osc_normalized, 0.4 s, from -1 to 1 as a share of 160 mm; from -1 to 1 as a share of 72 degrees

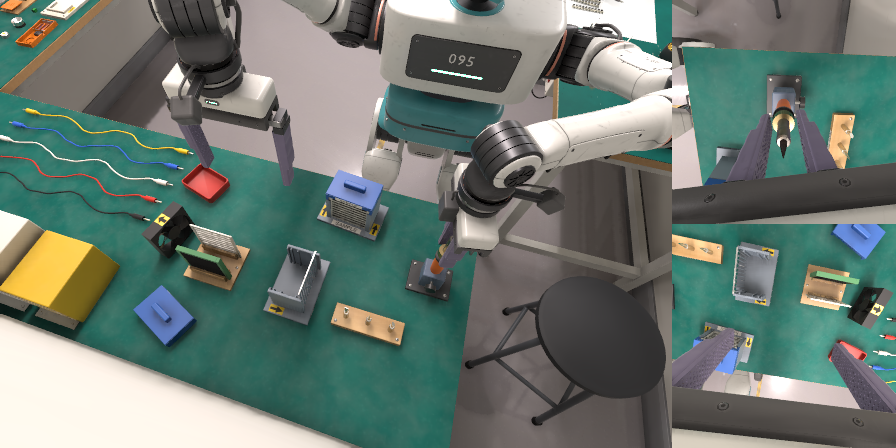R 499 -303 274, 0 0 -100, 0 -100 0, 128. L 495 48 147, 0 0 -100, 99 15 0, 33. Base. Camera 816 -67 735, -48 -13 -87, -27 96 0

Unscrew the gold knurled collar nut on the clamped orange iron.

[0.000, 0.000, 0.000, 0.000, 0.000, 0.000, -1.00, 0.001, 0.000, -0.002, -0.002, -0.002, -0.664, 0.48, 0.000, 0.000, 0.000]
